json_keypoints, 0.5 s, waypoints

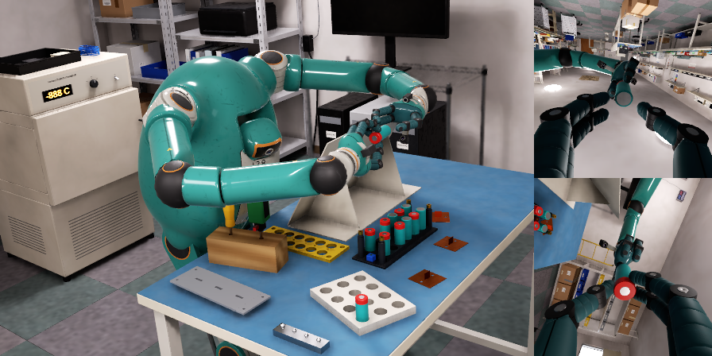R 521 -151 337, 0 100 0, -39 1 92, 16, tips 0 -17 145, 12 15 146, -12 17 146. L 521 -63 340, 0 -100 0, 100 0 -5, 33, tips 0 26 146, 12 -24 147, -12 -25 147. Base. Camera 1053 -1454 793, -50 79 -35, 86 50 -8
{"right": {"points": [520.8, -271.4, 337.1, 528.5, -151.5, 320.0, 514.3, -151.3, 353.3], "thumb": [0.0, -17.0, 144.7], "index": [11.5, 15.3, 146.1], "middle": [-11.5, 17.2, 146.2]}, "left": {"points": [521.0, 57.4, 340.4, 547.7, -62.5, 338.8, 494.8, -62.6, 341.7], "thumb": [0.0, 25.6, 145.8], "index": [11.5, -24.1, 146.9], "middle": [-11.5, -24.9, 147.1]}, "base": [0.0, 0.0, 0.000]}

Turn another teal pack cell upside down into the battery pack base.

{"right": {"points": [520.8, -271.3, 337.3, 525.5, -151.4, 327.0, 517.0, -151.3, 346.9], "thumb": [0.0, -1.6, 138.3], "index": [11.5, 3.4, 142.2], "middle": [-11.5, 4.4, 141.3]}, "left": {"points": [525.1, 38.7, 334.8, 547.8, -81.6, 336.1, 499.3, -80.9, 338.8], "thumb": [0.0, 23.8, 146.0], "index": [11.5, -22.2, 146.9], "middle": [-11.5, -22.4, 145.9]}, "base": [-0.3, 0.1, 0.000]}
